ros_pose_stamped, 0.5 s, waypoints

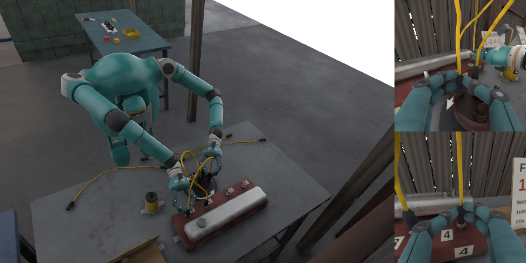R 711 1 105, 97 -17 -18, -16 -99 5, 7, tips 0 -11 144, 12 13 146, -12 13 146. L 604 178 111, 75 -64 -16, -66 -75 -6, 8, tips 0 12 143, 12 -13 145, -12 -13 146. Base. Camera 1148 -280 1006, -61 42 -67, 51 86 6
right_pose: {position: {x: 0.7111, y: 0.0008, z: 0.1049}, orientation: {x: 0.766, y: -0.045, z: 0.638, w: 0.073}}
right_gripper: {position: 0.0073}
right_thumb: {thumb_x: 0.0000, thumb_y: -0.0114, thumb_z: 0.1440}
right_index: {index_x: 0.0115, index_y: 0.0127, index_z: 0.1460}
right_middle: {middle_x: -0.0115, middle_y: 0.0133, middle_z: 0.1463}
left_pose: {position: {x: 0.6036, y: 0.1776, z: 0.1107}, orientation: {x: 0.707, y: -0.285, z: 0.613, w: 0.207}}
left_gripper: {position: 0.0076}
left_thumb: {thumb_x: 0.0000, thumb_y: 0.0117, thumb_z: 0.1433}
left_index: {index_x: 0.0115, index_y: -0.0127, index_z: 0.1450}
left_middle: {middle_x: -0.0115, middle_y: -0.0132, middle_z: 0.1456}
base: {forward: 0.0000, left: 0.0000, turn_left: 0.000}

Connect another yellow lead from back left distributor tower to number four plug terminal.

right_pose: {position: {x: 0.7122, y: 0.0001, z: 0.1021}, orientation: {x: 0.767, y: -0.045, z: 0.636, w: 0.073}}
right_gripper: {position: 0.0237}
right_thumb: {thumb_x: 0.0000, thumb_y: -0.0220, thumb_z: 0.1455}
right_index: {index_x: 0.0115, index_y: 0.0208, index_z: 0.1464}
right_middle: {middle_x: -0.0115, middle_y: 0.0204, middle_z: 0.1468}
left_pose: {position: {x: 0.6057, y: 0.1766, z: 0.1076}, orientation: {x: 0.707, y: -0.284, z: 0.613, w: 0.207}}
left_gripper: {position: 0.0242}
left_thumb: {thumb_x: 0.0000, thumb_y: 0.0221, thumb_z: 0.1455}
left_index: {index_x: 0.0115, index_y: -0.0206, index_z: 0.1471}
left_middle: {middle_x: -0.0115, middle_y: -0.0206, middle_z: 0.1466}
base: {forward: -0.0002, left: 0.0000, turn_left: 0.000}
